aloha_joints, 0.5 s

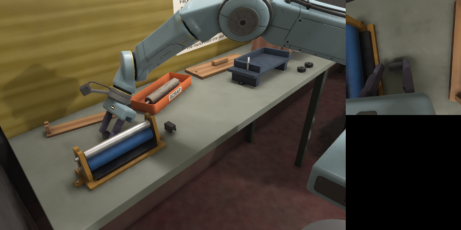R joints -39 66 -18 59 52 62 64, 636 472 34, 0 65 -76, 100 0 0, 43. Torso joints 423. Camera 65 682 410, 67 -54 -52, -66 -75 -7
[-0.680, 1.153, -0.315, 1.037, 0.912, 1.080, 1.120, 0.60, 0.423]

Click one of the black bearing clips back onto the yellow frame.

[-0.681, 1.153, -0.315, 1.036, 0.912, 1.080, 1.122, 0.06, 0.423]
